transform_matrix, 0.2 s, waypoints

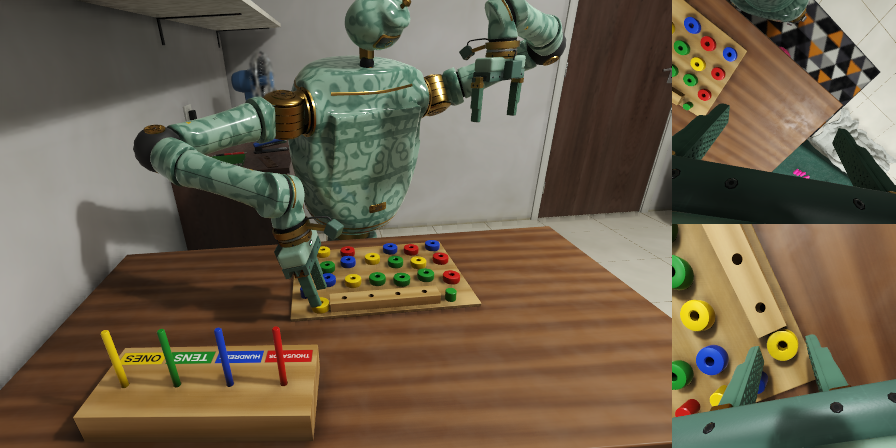R 432 -342 51, 14 22 -97, 79 -61 -2, 46. L 381 167 326, 0 0 -100, 0 100 0, 110. Camera 996 -588 477, -81 42 -42, 48 87 -5
right matrix: 0.596 0.791 0.139 0.432 0.761 -0.611 0.217 -0.342 0.256 -0.023 -0.966 0.051; gripper: 0.046
left matrix: -1.000 -0.004 0.005 0.381 -0.004 1.000 0.004 0.167 -0.005 0.004 -1.000 0.326; gripper: 0.110

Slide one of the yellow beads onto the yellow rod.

right matrix: 0.595 0.791 0.139 0.431 0.761 -0.611 0.217 -0.341 0.257 -0.024 -0.966 0.047
left matrix: -1.000 -0.006 0.005 0.381 -0.006 1.000 0.004 0.167 -0.005 0.004 -1.000 0.326
